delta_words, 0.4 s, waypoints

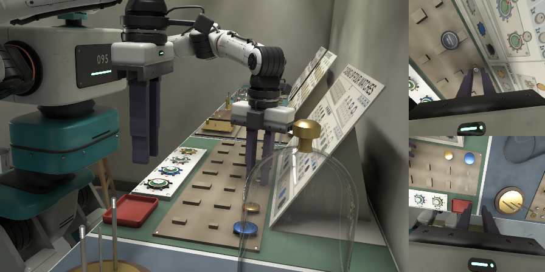R -84 188 573, 0 100 0, -23 0 -97, 29. L 131 320 814, 0 100 0, 84 0 -55, 23. Base. Camera 332, 1 27 96, 100 -4 0

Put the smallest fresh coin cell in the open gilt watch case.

R right 0 tipaway 0 L down 1 tipaway 0 close 23 B500500500
